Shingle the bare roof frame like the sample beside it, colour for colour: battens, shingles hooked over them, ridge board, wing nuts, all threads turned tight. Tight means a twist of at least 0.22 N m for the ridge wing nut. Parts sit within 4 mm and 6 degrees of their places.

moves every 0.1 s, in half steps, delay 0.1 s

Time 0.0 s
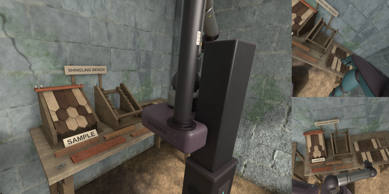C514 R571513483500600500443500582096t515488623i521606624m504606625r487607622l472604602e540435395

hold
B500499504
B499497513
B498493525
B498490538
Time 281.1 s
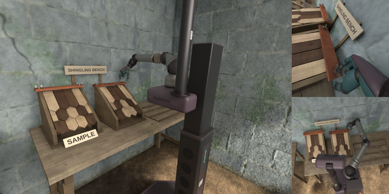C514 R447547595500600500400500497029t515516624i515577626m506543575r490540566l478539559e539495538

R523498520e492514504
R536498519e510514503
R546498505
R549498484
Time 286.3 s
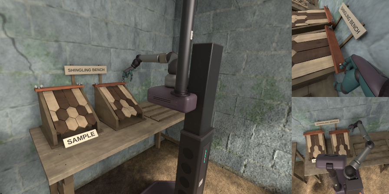C514 R456547590500600500400500497029t515516624i514575625m506543574r490540566l478539559e551493538

R451500516
R463502533i500505500
R486500542i500507500
R509500542
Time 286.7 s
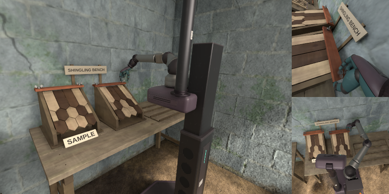C514 R447548592500600500400500496027t515516624i516572625m506543574r490540566l478539559e539496538

R523500532i499505500
R526498519
R518498509i498500500
hold
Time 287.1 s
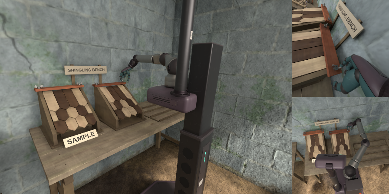C514 R450548598500600500400500496031t515516624i516581625m506543574r490540566l478539559e539497538

Ri499497500
Ri500496500
Ri500495501
Ri500494500
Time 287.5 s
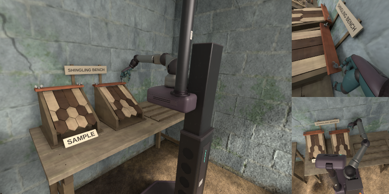C514 R451548598500600500400500496031t515516624i514581625m506543574r490540566l478539559e539497539

R502498497i500494500
R505498496
R511500496i501495500
R518500493
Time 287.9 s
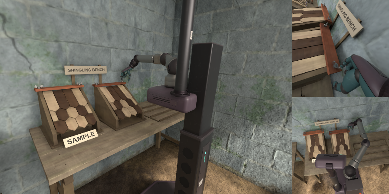C514 R451548598500600500400500496030t515516624i514578626m506543574r490540566l478539559e540496539

R520500490i501495500
R520500487e524504501
R518500486
R516500482
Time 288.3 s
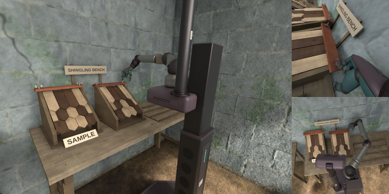C514 R454548597500600500400500496030t515516624i514578626m506543574r490540566l478539559e543496539

R514500481
R510500480i502492499
R507500480
Ri504489499
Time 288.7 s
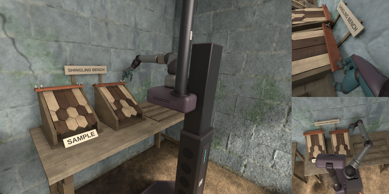C514 R456548595500600501400500497032t515516624i513582626m506543574r490540566l478539559e548495538

Ri504487499
hold
Ri505485499
Ri505484498
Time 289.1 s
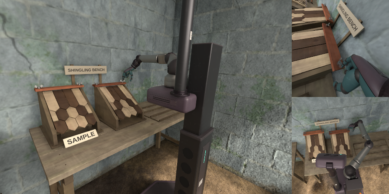C514 R456548595500600501400500498032t515516624i513582625m506543574r490540566l478539559e549495538

Ri505483498
Ri506483498
Ri506483498
Ri506482498
